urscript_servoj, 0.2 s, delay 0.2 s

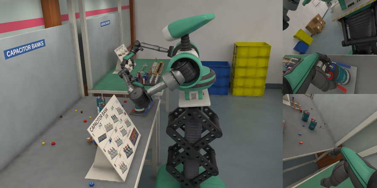R joints 59 74 -40 70 104 -75 -50, 522 -498 223, 1 0 -100, 77 64 1, 79, tips 15 0 124, 24 94 126, 6 94 125, -10 40 66, -22 39 60. L joints 61 10 -64 87 89 -94 -70, 358 -88 118, 1 1 -100, 77 63 1, 56, tips 15 -11 125, 24 -83 125, 6 -81 125, -10 -43 56, -22 -41 51. Torso joints 265. Base. Camera 39 1565 784, 17 -92 -36, -99 -17 -3
servoj([1.0382, 1.2898, -0.6958, 1.2255, 1.8194, -1.3132, -0.8779]) # right
rq_move(45) # right
set_thumb([0.015, 0.000, 0.124]) # right
set_index([0.024, 0.094, 0.126]) # right
set_middle([0.006, 0.094, 0.125]) # right
set_ring([-0.010, 0.040, 0.066]) # right
set_little([-0.022, 0.039, 0.060]) # right
servoj([1.0712, 0.1753, -1.1165, 1.5271, 1.5562, -1.6348, -1.2262]) # left
rq_move(106) # left
set_thumb([0.015, -0.011, 0.125]) # left
set_index([0.024, -0.083, 0.125]) # left
set_middle([0.006, -0.081, 0.125]) # left
set_ring([-0.010, -0.043, 0.056]) # left
set_little([-0.022, -0.041, 0.051]) # left
set_torso([0.265])
set_base([0.000, 0.000, 0.0000])

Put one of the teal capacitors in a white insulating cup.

rq_move(44) # right
set_thumb([0.015, -0.001, 0.124]) # right
set_index([0.024, 0.093, 0.126]) # right
set_middle([0.006, 0.093, 0.125]) # right
set_ring([-0.010, 0.041, 0.066]) # right
set_little([-0.021, 0.039, 0.060]) # right
servoj([1.0653, 0.1756, -1.1209, 1.5217, 1.5484, -1.6285, -1.2338]) # left
rq_move(145) # left
set_thumb([0.017, -0.033, 0.121]) # left
set_index([0.022, -0.071, 0.124]) # left
set_middle([0.006, -0.069, 0.123]) # left
set_little([-0.021, -0.041, 0.051]) # left
set_base([0.000, 0.000, -0.0002])
